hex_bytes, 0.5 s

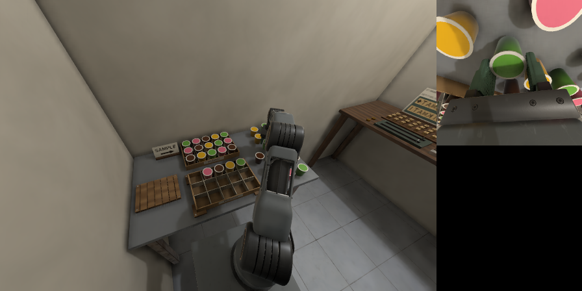R 294 595 642, 0 100 0, 90 0 -43, 50. Camera 662, 0 70 72, 100 0 0

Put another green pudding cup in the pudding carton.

57F64F49D8008008007E1
